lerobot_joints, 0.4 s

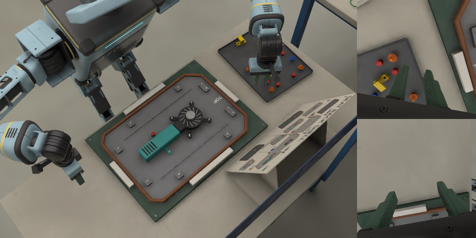R joints 120 83 -85 119 -85 98 -52, 393 -422 136, 0 0 -100, -100 2 0, 70. L joints 125 51 -103 91 96 -85 0, 546 322 85, -1 0 -100, -63 -78 1, 27. Torso joints 417. Base. Camera 1037 -492 1438, -38 31 -87, 67 74 -3
{"right_j1.pos": 120.4, "right_j2.pos": 83.1, "right_j3.pos": -84.6, "right_j4.pos": 119.2, "right_j5.pos": -84.5, "right_j6.pos": 98.3, "right_j7.pos": -52.5, "right_grip.pos": 63, "left_j1.pos": 125.5, "left_j2.pos": 51.0, "left_j3.pos": -103.2, "left_j4.pos": 91.1, "left_j5.pos": 96.5, "left_j6.pos": -84.5, "left_j7.pos": 0.0, "left_grip.pos": 24, "t1.pos": 416.5, "forward.pos": 0.0, "left.pos": 0.0, "turn_left.pos": 0.0}

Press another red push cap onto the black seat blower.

{"right_j1.pos": 120.4, "right_j2.pos": 83.1, "right_j3.pos": -84.6, "right_j4.pos": 119.2, "right_j5.pos": -84.5, "right_j6.pos": 98.3, "right_j7.pos": -52.5, "right_grip.pos": 63, "left_j1.pos": 122.8, "left_j2.pos": 53.0, "left_j3.pos": -103.9, "left_j4.pos": 78.4, "left_j5.pos": 96.0, "left_j6.pos": -83.3, "left_j7.pos": -19.7, "left_grip.pos": 24, "t1.pos": 416.6, "forward.pos": 0.0, "left.pos": 0.1, "turn_left.pos": 0.0}
